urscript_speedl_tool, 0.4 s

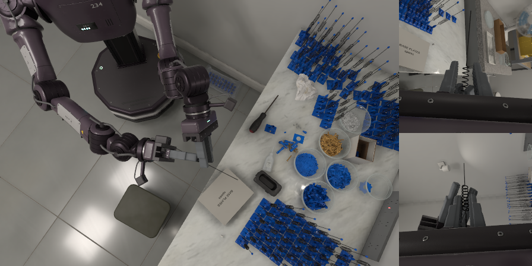R -11 718 97, 95 -25 -18, 27 96 8, 10. L 22 706 87, 17 48 -86, -44 -74 -51, 22. Camera 1786, 1 97 22, 100 -1 0

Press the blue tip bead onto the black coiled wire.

speedl(in_tool([-0.001, 0.000, 0.001, 0.00, 0.00, 0.00]), a=5) # right
rq_move(254) # right
speedl(in_tool([0.009, 0.000, -0.088, 0.00, 0.00, 0.00]), a=5) # left
rq_move(204) # left
